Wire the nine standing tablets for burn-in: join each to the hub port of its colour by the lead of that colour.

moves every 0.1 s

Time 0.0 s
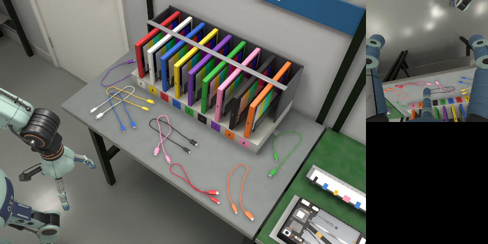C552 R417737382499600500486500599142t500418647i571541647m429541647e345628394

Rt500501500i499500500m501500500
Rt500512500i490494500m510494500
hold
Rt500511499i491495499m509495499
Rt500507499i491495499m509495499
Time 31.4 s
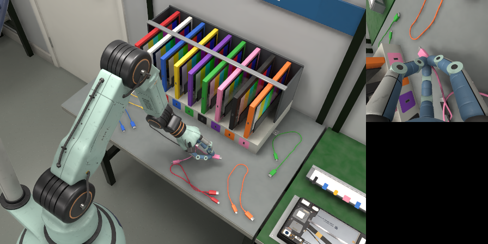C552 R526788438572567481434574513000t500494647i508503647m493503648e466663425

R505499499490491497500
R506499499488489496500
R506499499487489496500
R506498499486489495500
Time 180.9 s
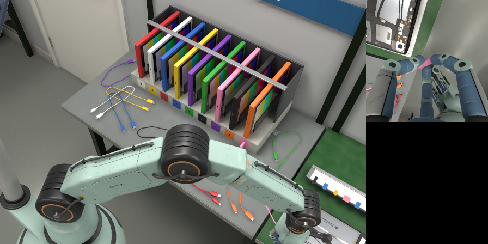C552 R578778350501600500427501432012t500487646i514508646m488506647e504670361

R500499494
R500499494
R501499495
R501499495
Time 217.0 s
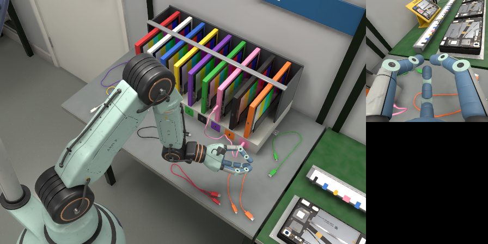C552 R554764412596524487473574438012t500486646i512507646m488507646e481663412

R497515509514510506500
R497514501513512506500
R499513493511513505500
R500511488510514505500
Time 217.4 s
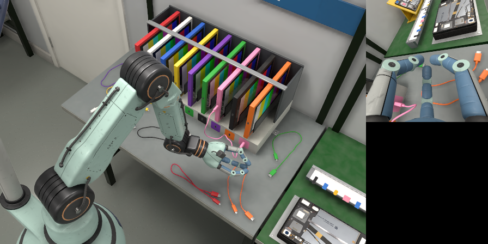C552 R553771412591535476458581459012t500486646i512507646m488507646e480664415

R501510484510514504500
R501509482511515504500
R500509481510515503500
R500509482510515503500
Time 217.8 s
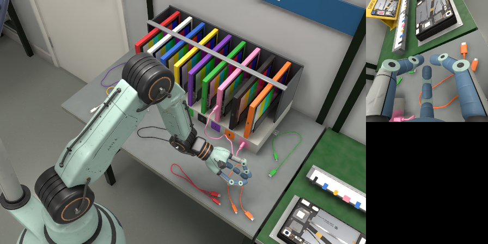C552 R553775404582544463447583483012t500486646i512507646m488507646e481664413

R500509484510514503500
R500509485511514502500
R499509487511515502500
R498509489511514502500
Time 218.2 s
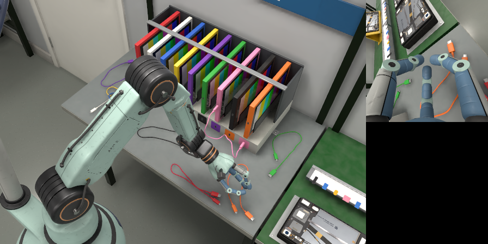C552 R553779398571554454443582508012t500486646i512507646m488507646e483664410

R498509490511514501500
R499510491511514501500
R499510491511514501500
R498509491511514501500
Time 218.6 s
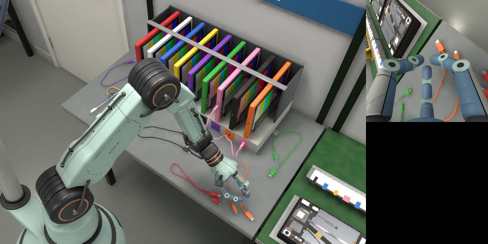C552 R552784393560563450447578533012t500486646i512507646m488507646e485664408

R498508493509511501500
R499508495506508501500
R500514497
R501520498
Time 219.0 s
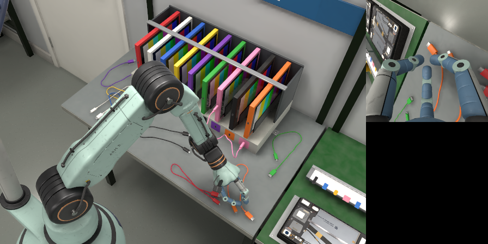C552 R551789391553568449451573547012t500486646i512507646m488507646e488666407

R501519499
R500513499
R500506500
hold
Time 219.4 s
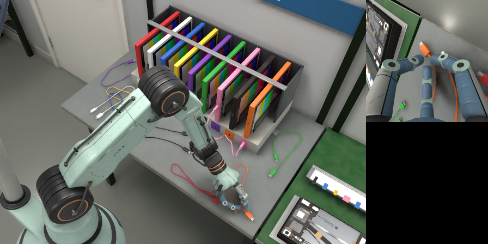C552 R551794391553568449451573547012t500486646i512507646m488507646e490671408

hold
hold
R501500499
R502501497
R503501495500499500500
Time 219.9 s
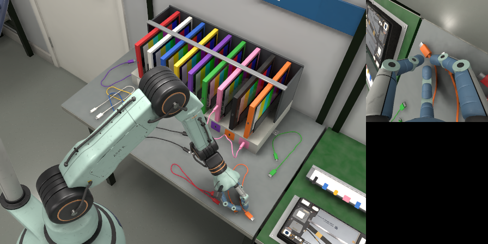C552 R552795390553568449451573547012t500486646i512507646m488507646e491671408

R503501495500498500500
R503501496
R503501496
R504502496
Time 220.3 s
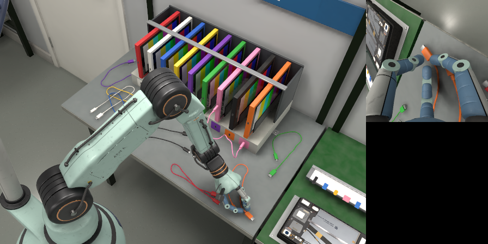C552 R553795388554568450450573546012t500486646i512507646m488507646e492671407

R504503496
R502503497
R501503498
R501503499
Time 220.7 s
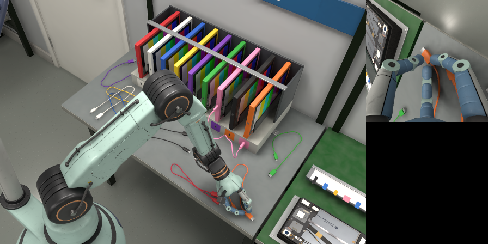C552 R554797387554568450450573546012t500486646i512507646m488507646e493672406

R501503500
R500503500
R500503500
R500503500
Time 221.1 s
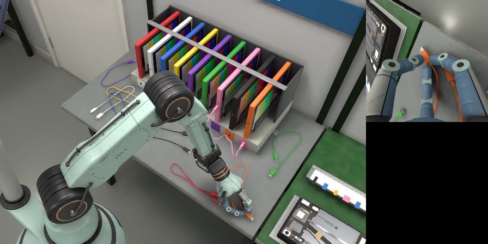C552 R554798387554568450450573546012t500486646i513506646m488507646e493673406

R500503500
R500503500i500502501
R500500500i500503501
Ri500504502m499501501
